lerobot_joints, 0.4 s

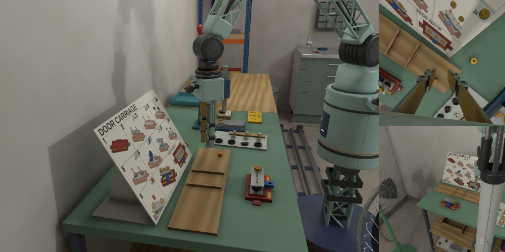R joints -34 44 107 2 29 6, 647 428 880, -1 1 -100, 46 -89 -1, 42. Torso joints 146. Base. Camera 505 1465 1338, 19 -91 -36, -98 -20 -1
{"j1.pos": -34.4, "j2.pos": 44.3, "j3.pos": 106.7, "j4.pos": 1.5, "j5.pos": 29.4, "j6.pos": 5.9, "grip.pos": 24, "t1.pos": 145.5, "forward.pos": 0.0, "left.pos": 0.0, "turn_left.pos": 0.0}

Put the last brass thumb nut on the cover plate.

{"j1.pos": -28.5, "j2.pos": 46.4, "j3.pos": 102.5, "j4.pos": -0.2, "j5.pos": 31.4, "j6.pos": -27.4, "grip.pos": 24, "t1.pos": 145.5, "forward.pos": 0.0, "left.pos": 0.1, "turn_left.pos": 0.0}
